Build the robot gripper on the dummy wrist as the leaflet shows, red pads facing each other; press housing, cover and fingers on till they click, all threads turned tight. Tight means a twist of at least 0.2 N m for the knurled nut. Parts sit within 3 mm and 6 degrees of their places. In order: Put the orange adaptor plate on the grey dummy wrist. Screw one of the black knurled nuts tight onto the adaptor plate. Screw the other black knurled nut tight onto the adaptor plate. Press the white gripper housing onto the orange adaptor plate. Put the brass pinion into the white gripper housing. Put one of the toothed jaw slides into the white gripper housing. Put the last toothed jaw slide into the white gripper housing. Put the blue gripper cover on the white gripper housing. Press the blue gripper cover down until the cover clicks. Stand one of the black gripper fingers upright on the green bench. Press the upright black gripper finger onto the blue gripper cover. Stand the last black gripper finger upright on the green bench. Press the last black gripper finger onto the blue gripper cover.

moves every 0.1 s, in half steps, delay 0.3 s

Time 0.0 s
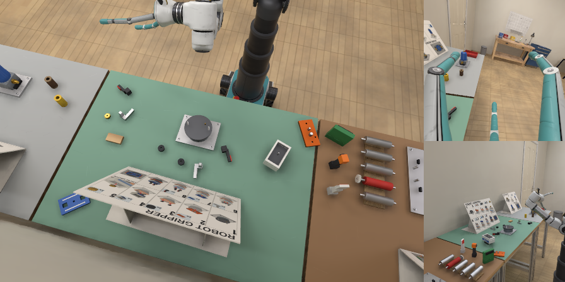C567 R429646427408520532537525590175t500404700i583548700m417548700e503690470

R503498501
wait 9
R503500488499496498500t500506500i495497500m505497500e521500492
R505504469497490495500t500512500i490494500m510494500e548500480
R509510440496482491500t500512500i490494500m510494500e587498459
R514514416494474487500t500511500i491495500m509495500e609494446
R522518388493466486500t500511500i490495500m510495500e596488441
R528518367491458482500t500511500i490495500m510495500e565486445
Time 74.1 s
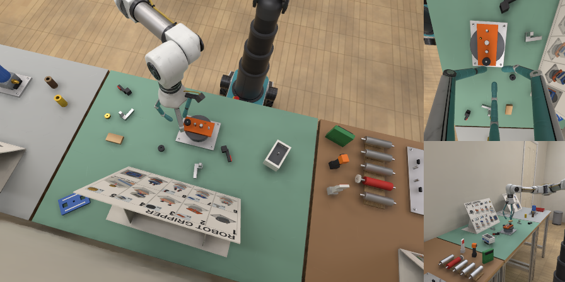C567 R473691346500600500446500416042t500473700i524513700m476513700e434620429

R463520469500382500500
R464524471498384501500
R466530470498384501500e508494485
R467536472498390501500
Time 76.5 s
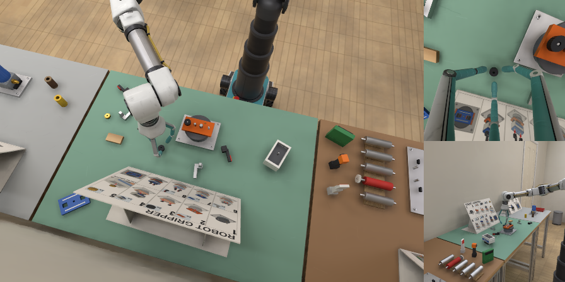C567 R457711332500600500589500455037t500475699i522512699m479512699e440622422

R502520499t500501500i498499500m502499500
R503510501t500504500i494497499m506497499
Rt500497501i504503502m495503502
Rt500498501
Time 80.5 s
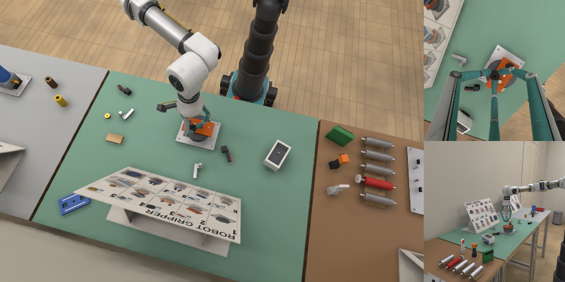C567 R490694343500600500507500600019t500486699i513508699m486509699e439612419

R543506515500430500500
R532510511500450500500
R522514509500466500500
hold
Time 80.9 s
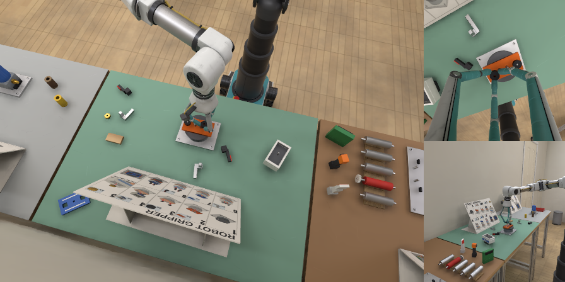C567 R498694345500600500456500590019t500486699i513508699m486509699e441611416

R508504503500492500500
hold
R503498501
hold
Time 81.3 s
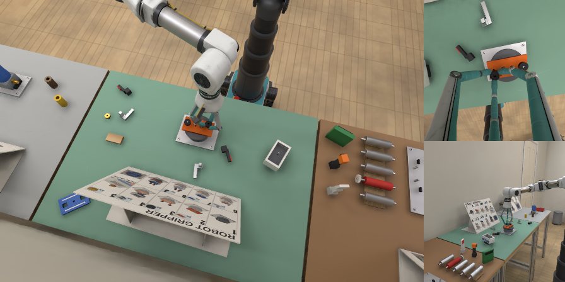C567 R501696346500600500443500582019t500486699i513508699m486509699e442612416

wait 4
R503498501
R503502501
R503506501
R503510501
R503510501
R503510501t499510497
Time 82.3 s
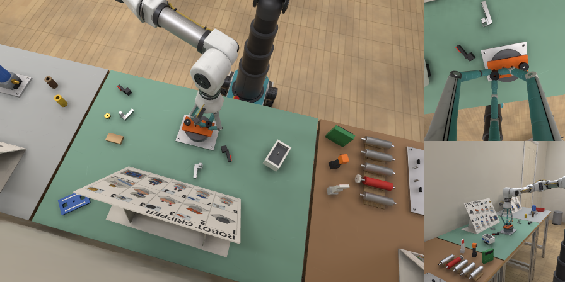C567 R501697346500600500443500582019t500486699i513508699m486509699e442612416

R503510501
R503512501
R503512501
R501512502
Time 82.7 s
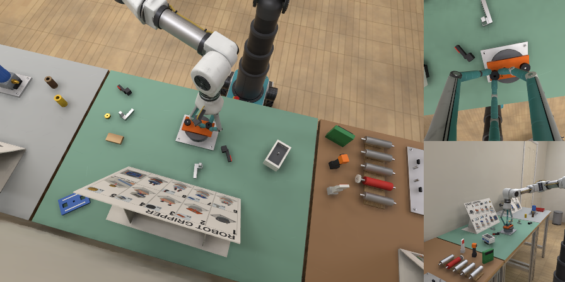C567 R501699346500600500443500582019t500486699i513508699m486508699e442613416

R501512502m517490493
R501510502
R503498501
hold
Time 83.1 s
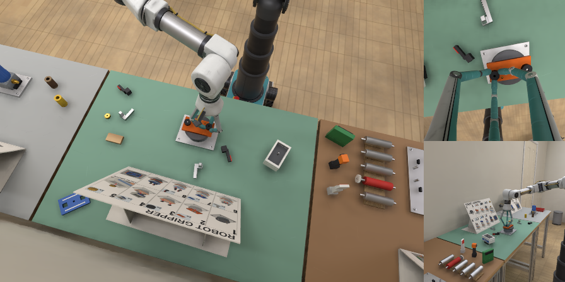C567 R501701346500600500443500582019t500486699i513508699m486508699e443614416

hold
hold
hold
hold
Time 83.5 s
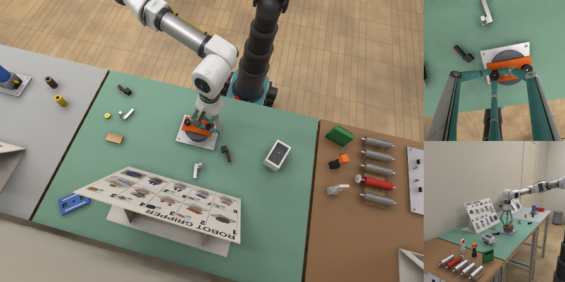C567 R501701346500600500443500582018t500486699i513508699m486508699e443614416

R504498503500522500500
R504498503500548500500
R504498503500586500500
R504498503500616500500t499510497i484497495
R501498502500638500500i482501495m515487493
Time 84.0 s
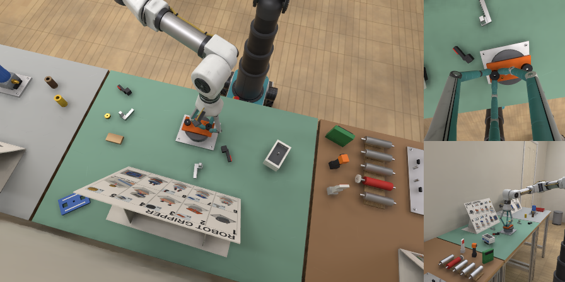C567 R501701346500600500451500587018t500486699i515506699m486509699e443615416

R502500504500646500500i481505495m513484493e501520506
R502500504500648500500i482508496m511483493
R504500503500650500500i483509497m511482493
R505500502500650500500
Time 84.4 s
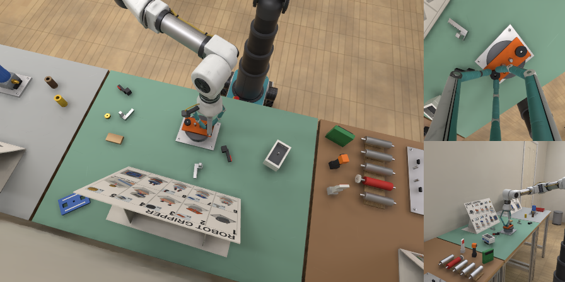C567 R501701346500600500519500598018t500486699i515500697m488512699e443618417

R507498501500650500500
R508498498498650501500i485501496m517488493
R508498498498650501500e503524507
R507498497497648499500e503522507
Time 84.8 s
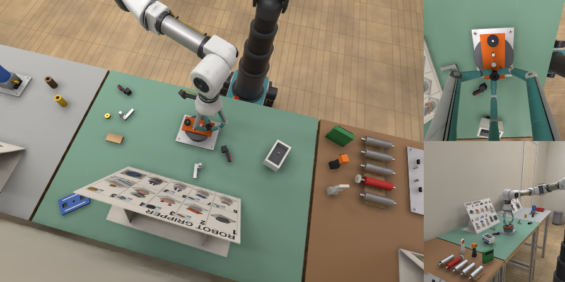C567 R500701347500600500586500551018t500486699i512508698m483507699e443622418

R505498497499648498500i484500496m518488493
R505500497499650498500t500508497m516488493
R505500497499650498500
R505498496498650501500
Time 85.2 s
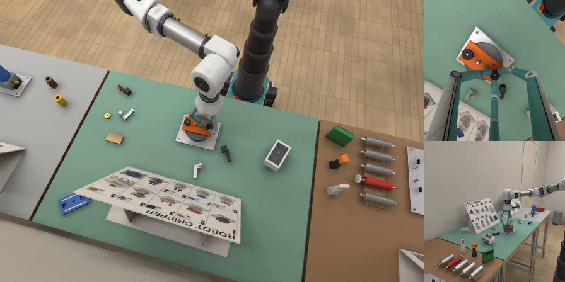C567 R501701347500600500595500470018t500487699i514507699m485508699e444626418

R503498496498650501500e508528507
R503498496498650501500
R501498497498650501500i486500496m518490493
R501498497498648501500
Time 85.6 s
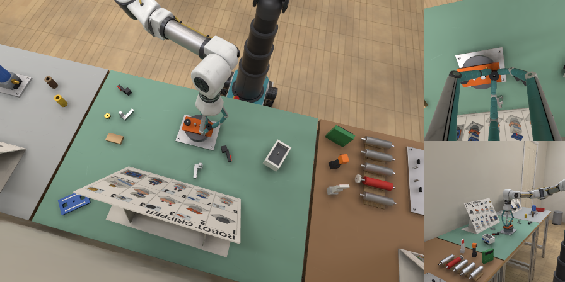C567 R501701347500600500540500408018t500485699i512507699m484507699e446631420

R499498498500648500500
R499498498500650500500e513532509
R500498500500650500500
R501498502500650500500t499511497i487502496m513483493
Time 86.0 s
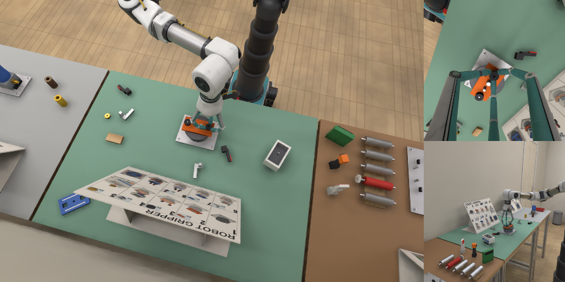C567 R501701346500600500458500409018t500485699i512507699m485509699e448637421

R501500502498650501500i486505497m509479494
R503500501500650500500i490498497m506479495e522540509
R505500502500642500500t500513496i493495497m504478495
R504500500500602500500i495493498
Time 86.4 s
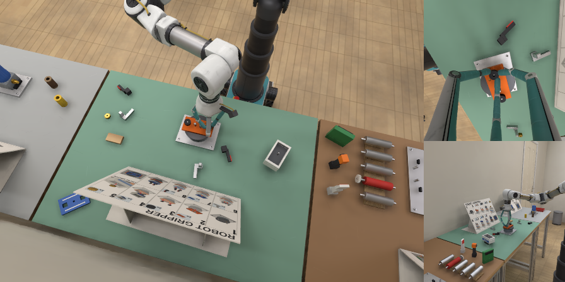C567 R501701346500600500404500471018t500483699i510511698m494513697e451642422

R507500501500558500500
Rt499514496i497492498m509482494
hold
Rt499514496i497491498
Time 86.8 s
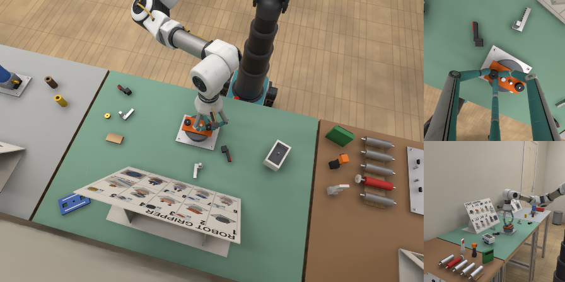C567 R500701346500600500406500534018t500483699i508512698m489509698e454647423

hold
R507498501500486500500t500507498i498495499m505491498
R507496501500464500500t500501500i500501500m500500501
R506492499500430500500t500499500i501501500m499500500
R506488499500396500500t500498500i501500500m499500500
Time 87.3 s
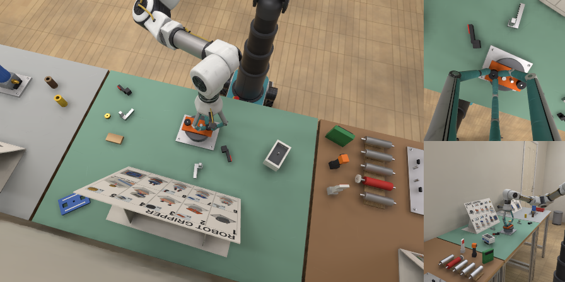C567 R500701347500600500407500537018t500483700i509511698m489510698e455648423

R504486500500378500500t500497500i502500500m499500499e472458493
R503488501500378500500t500497500i502500500m499501499e473458495
R503490501500378500500t500497500i503500500e474460497
R503494501500372500500e479464497
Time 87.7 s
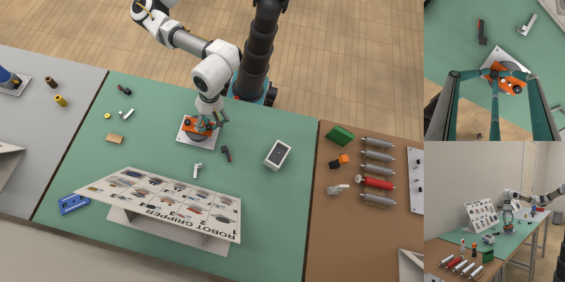C567 R501700346500600501400500498023t500481700i510514699m485511699e452644422

R504496503500362500500i504499501m498500501
R501498502500356500500i504498501m497500501
R501498502500352500500i504498501
R503498501502352499500i503499500
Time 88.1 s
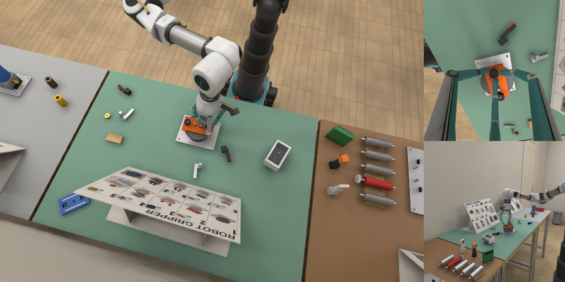C567 R501699346500600500426500433028t500478700i513514699m485512698e449637421

R503496501502350499500m499500500e484464494
R503498501502350499500
R501498502500350500500
R501498502500350500500
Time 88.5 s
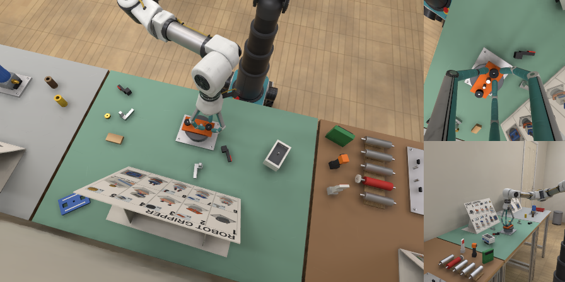C567 R501699346500600500500500400030t500478700i518511700m482511699e447632420

R503496501500350500500
R503496501500350500500e490468494
R503498501500352500500
R501498502500352500500
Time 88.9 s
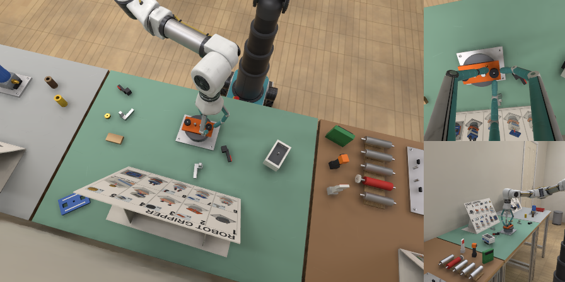C567 R501699346500600500576500435031t500478700i518511700m482511699e445627419

R501498502500358500500
R503498501500370500500
R503502501500376500500
R503504501500372500500e496478495
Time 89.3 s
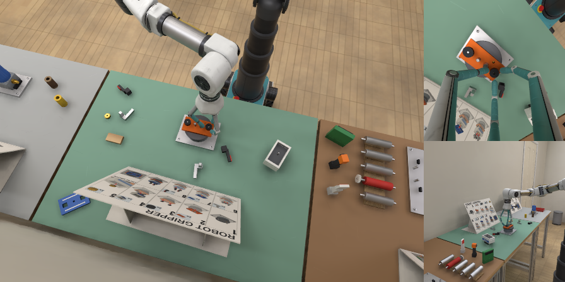C567 R501699346500600500599500513031t500478700i518512700m482511699e443623418

R503506501500372500500
R501506502500380500500
R501504502500408500500
R502502504500446500500
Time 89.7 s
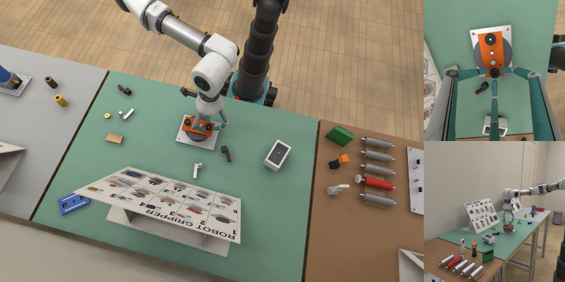C567 R501699346500600500565500576031t500478700i518512700m482511699e443619417

hold
hold
R503498501498498501500
hold
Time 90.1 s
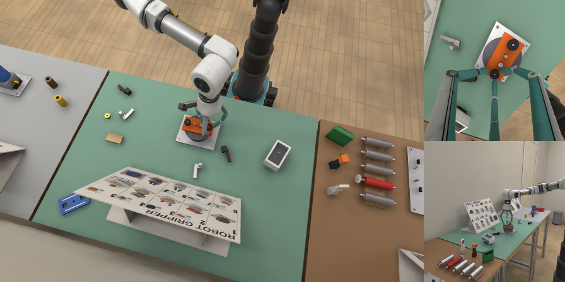C567 R501701346500600500522500598031t500478700i518512700m482511699e443618417

hold
R503498501500504500500t500503500i498498500m501498500
R503498501500508500500t500505500i496497500m503497500
R503498501500510500500t500505500i496497500
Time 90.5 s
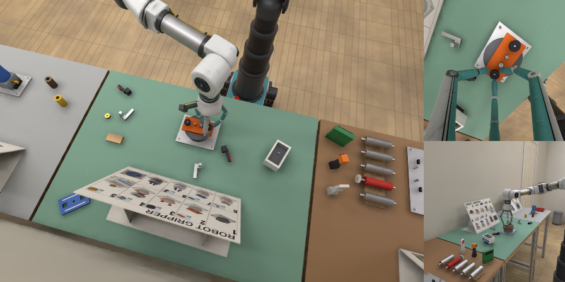C567 R501701346500600500520500598031t500478700i518512700m482511699e443618417

R503498501500512500500t500505500i496497500m504498500
R503498501500518500500t500505500i500500499m504498500
R503498501500532500500t500501500
R503498501500568500500t500504498i493496497m505497498
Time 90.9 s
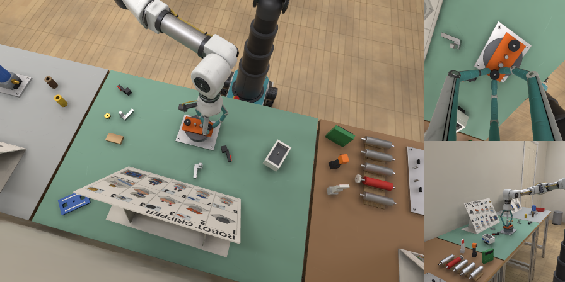C567 R501701346500600500524500597023t500483700i516509700m484509699e443618417

R503498501500606500500t500508497i486492496m509493496
R503498501500634500500i488493497m507493497e503518505
R503496501500646500500t500509497i488494497m508492497
R503496501500650500500t500510497i487494496m509492496
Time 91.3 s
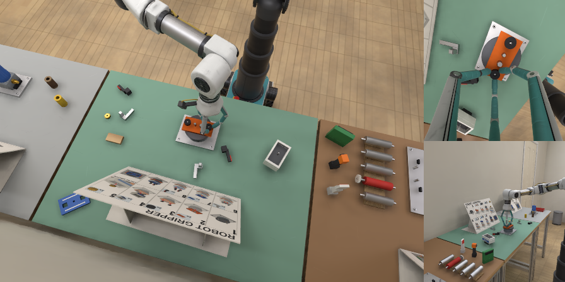C567 R501701346500600500547500588021t500484699i516509699m486509699e443620417

R503496501500652500500t500511496i486493495m510491495
R503498501500652500500t500512496i485492495m512490495
R503496501500652500500t500513495i484491494e506522504
R503498501500652500500t500511497i486493495m509491496
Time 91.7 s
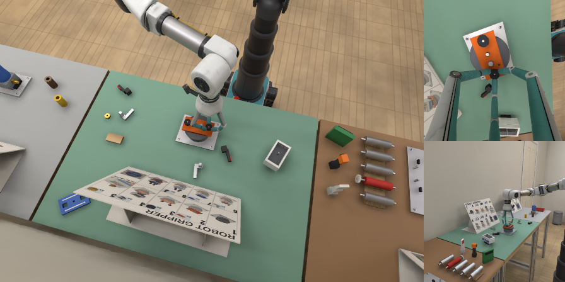C567 R501701346500600500596500527019t500485699i515508699m487509699e444624418

R503498501500652500500t500509497i488494496m507492497
R505498502500652500500
R504496500500652500500t500511497i488493496m509492496
R504496500500652500500t500513496i487493495m511491495
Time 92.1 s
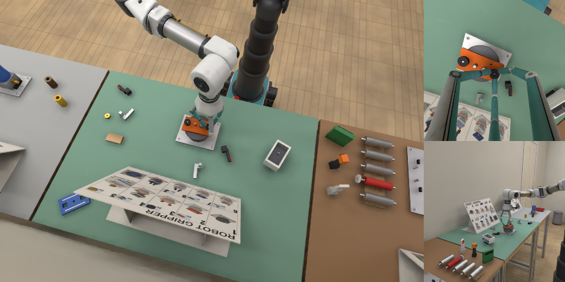C567 R501701346500600500583500444019t500485699i515508699m487508699e445628419

R503496501500652500500t500511496i489494496m510492496e511530508
R503496501500652500500t500513496i488493496m511492495
R503496501498650501500t500514495i487492495m513491494
R504496500498650501500i487491495
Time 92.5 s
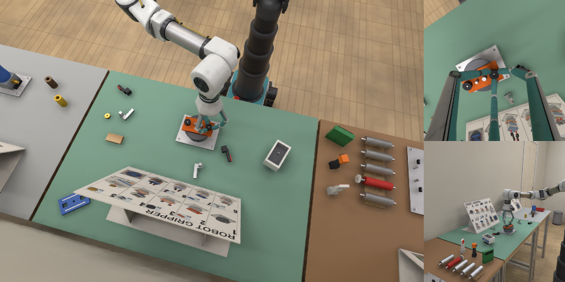C567 R501701346500600500512500401019t500484699i514508699m486507699e447634420

R504496500498652501500t500513496m513490495e517536508
R504496500500652500500m508485496
R504498500500652500500
R504498500500652500500i486493495m505484496
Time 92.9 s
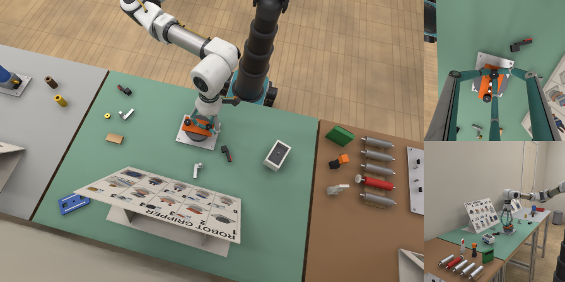C567 R501701346500600500433500426018t500484699i514507699m490510698e450640422

R504498500500644500500i487493495m509485495e524538509
R505498502500604500500t500514495i489491495m511485494
R505498502500558500500
hold
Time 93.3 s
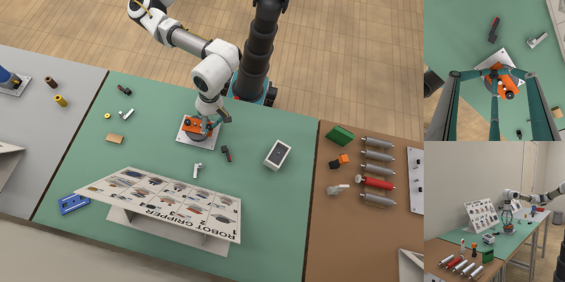C567 R501701346500600500400500503019t500484699i512508699m486508699e454646423

hold
hold
Rt500513496i491490496m511486494
R505496502500486500500t500507498i495495498m506493497
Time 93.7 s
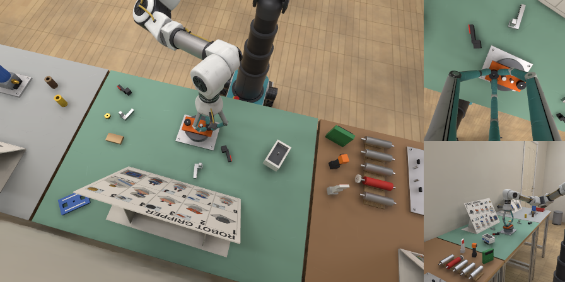C567 R501701346500600500407500538019t500484699i512509699m486508699e455648423

R505494502500464500500t500500499i499500500m500500501
R505492502500432500500t500499500i501500500m499500500
R505490502500396500500t500498500i502500500m499501500
R503488501500378500500t500498500i502499499m498501499
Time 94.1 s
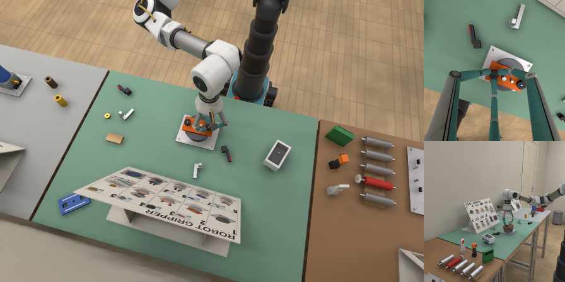C567 R501700346500600500405500532020t500484699i512510699m485509699e455648423

R503490501500378500500t500497500i502501499e473460495
R500492500500378500500m498502500e474460497
R501496502500372500500t500498500i503501500m499501500e474460497
R502496504500362500500
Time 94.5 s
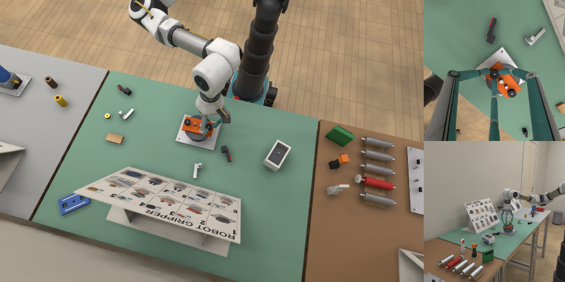C567 R501699346500600500404500472025t500481699i515510699m483510699e452643421

R504496503500356500500t500499500i503500500
R501498502502352499500i502500501
R503498501502350499500m499500501
R500498500500350500500
